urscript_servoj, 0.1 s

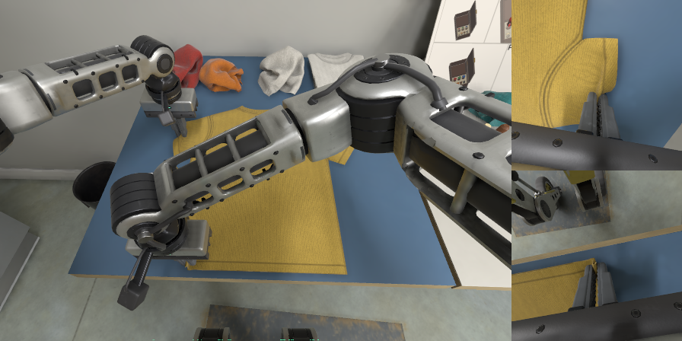R joints 77 -14 -109 93 -103 77 -68, 243 124 74, 0 -3 -100, 2 100 -3, 5. L joints 71 27 -85 62 74 -76 35, 561 191 75, 6 0 -100, 1 100 0, 3. Torso joints 440. Base. Head 0 55. Camera 111 0 542, 57 0 -82, 0 -100 0
servoj([1.3399, -0.2376, -1.9090, 1.6300, -1.8046, 1.3400, -1.1879]) # right
rq_move(243) # right
servoj([1.2333, 0.4691, -1.4830, 1.0822, 1.3001, -1.3269, 0.6181]) # left
rq_move(247) # left
set_torso([0.440])
set_base([0.000, 0.000, 0.0000])
set_head([0.0003, 0.9599])

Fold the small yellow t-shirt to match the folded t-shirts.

servoj([1.3421, -0.2278, -1.9076, 1.6406, -1.8090, 1.3340, -1.1863]) # right
rq_move(238) # right
servoj([1.2410, 0.4705, -1.4852, 1.0977, 1.2940, -1.3370, 0.6323]) # left
rq_move(254) # left
set_base([0.000, 0.000, -0.0002])
